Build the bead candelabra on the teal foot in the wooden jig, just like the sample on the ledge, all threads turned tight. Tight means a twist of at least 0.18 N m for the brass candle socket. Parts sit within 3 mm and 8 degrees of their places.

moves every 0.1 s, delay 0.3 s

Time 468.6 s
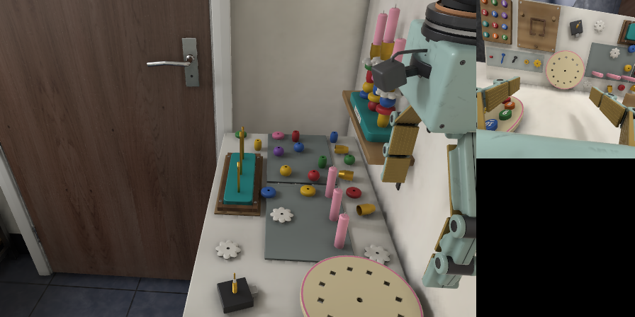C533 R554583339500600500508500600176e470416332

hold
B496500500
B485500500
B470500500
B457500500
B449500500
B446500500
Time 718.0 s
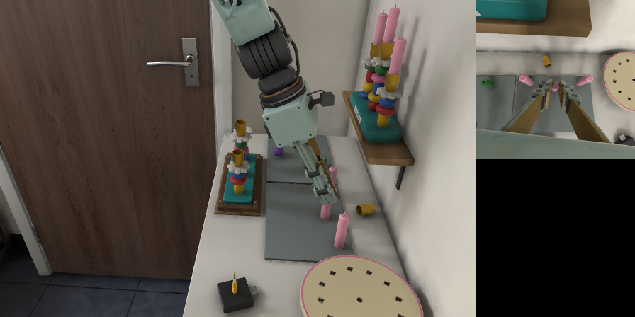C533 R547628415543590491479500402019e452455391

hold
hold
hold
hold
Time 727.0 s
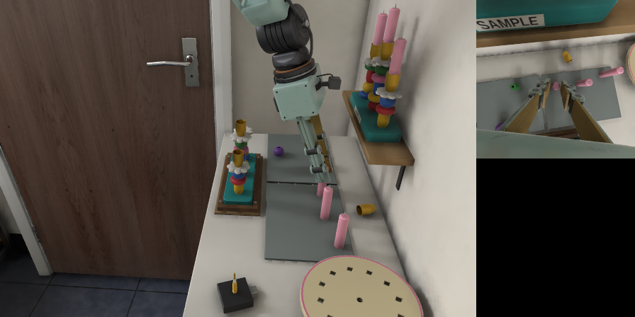C533 R549628436532594489467500406019e453464401

R500500500500500500493
R500500500500500500504
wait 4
R500491500
R500484500
R499490500
R500504500
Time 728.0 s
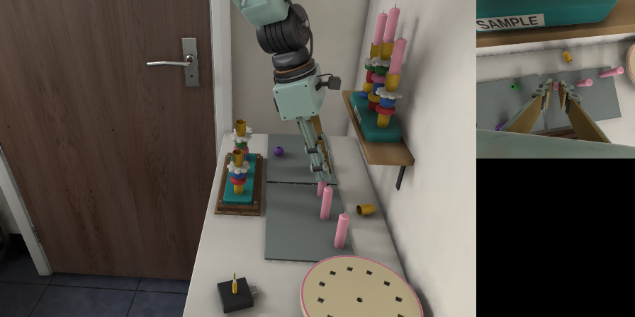C533 R549626436533594489467501406019e452463401

R500512500
R500510500
R500506500
hold
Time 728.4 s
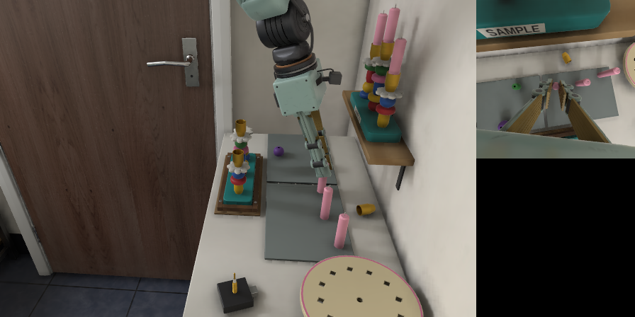C533 R549627436532594489467500406019e452463401

hold
hold
R500500500500500500511
R500500500
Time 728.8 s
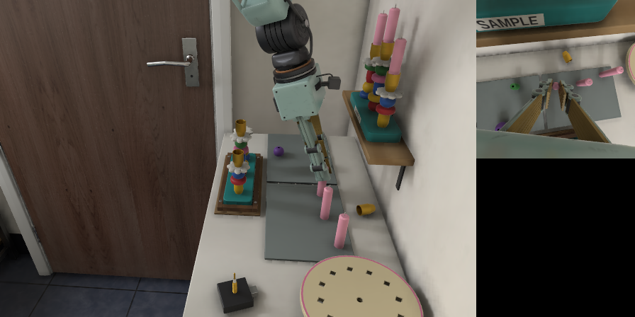C533 R549628436532594489467500406019e453463401

hold
hold
hold
hold
hold
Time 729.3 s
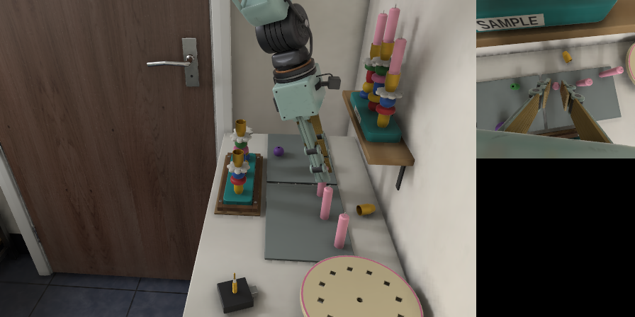C533 R549628436532594489467500406030e453463401

hold
hold
R500483500
R500468500500500500506
R499467499
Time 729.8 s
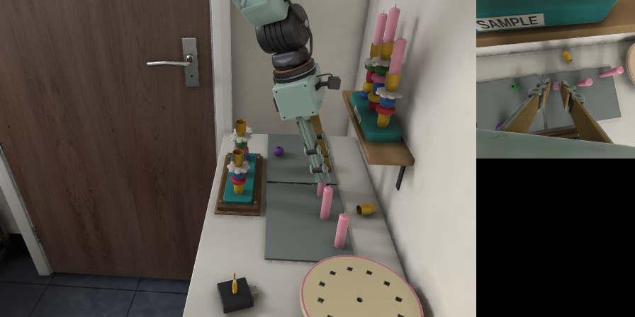C533 R549628436532594489467500406030e453463401

R500480500
R500493500
hold
hold
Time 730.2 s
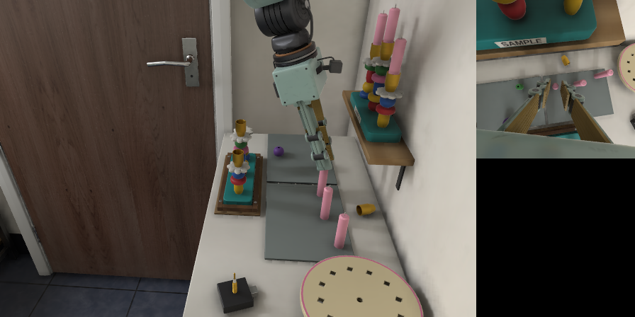C533 R549617436533594489467501406035e449456399

hold
hold
hold
R500515500
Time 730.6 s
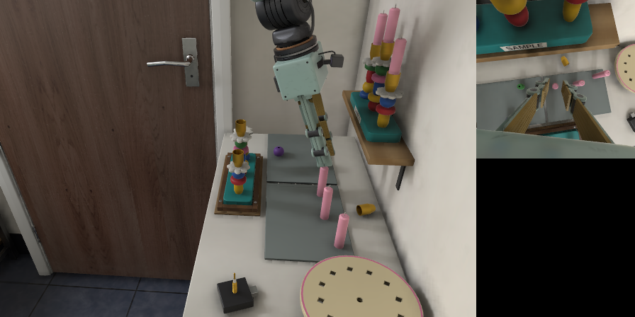C533 R549616436532594489467500406036e449456399

R500529500
R501533500
R500522500
R500510500
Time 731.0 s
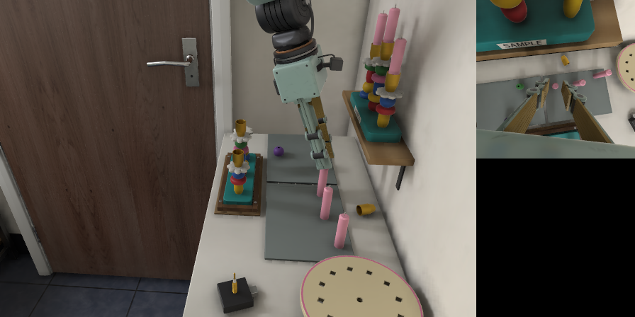C533 R549622436532594489467500406036e451460400

R500504500500500500500
hold
R500500500500500500478
hold
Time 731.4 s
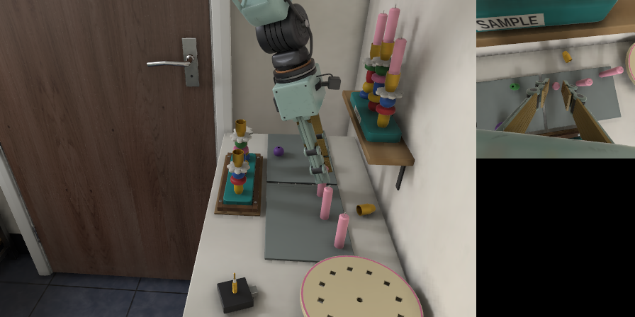C533 R549628436532594489467500406036e453464401

hold
hold
hold
hold
hold
